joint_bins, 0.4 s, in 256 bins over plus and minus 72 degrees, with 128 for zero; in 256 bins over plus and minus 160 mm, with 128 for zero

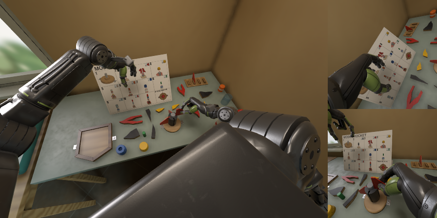R joints -44 24 29 127 70 -37 13, 316 -313 138, 37 61 -70, 91 -40 14, 0, tips 15 40 123, 23 51 125, 7 51 125, -10 43 56, -22 42 51. L joints 80 0 -75 70 65 -65 17, 536 -150 273, -1 0 -100, -62 78 0, 62, tips 15 -8 125, 24 -85 126, 7 -85 126, -10 -40 66, -22 -39 60. Torso joints 478. Base. Camera 80 -42 674, 46 -31 -83, -56 -83 0

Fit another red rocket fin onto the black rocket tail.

129 126 125 124 128 131 124 0 128 128 128 128 128 128 128 128 128 128 128 128 128 128 128 128 128 128 128 128 128 128 165 128 128 128 128 128 128 128 128 128 128 128 128 128 128 128 128 128 128 128
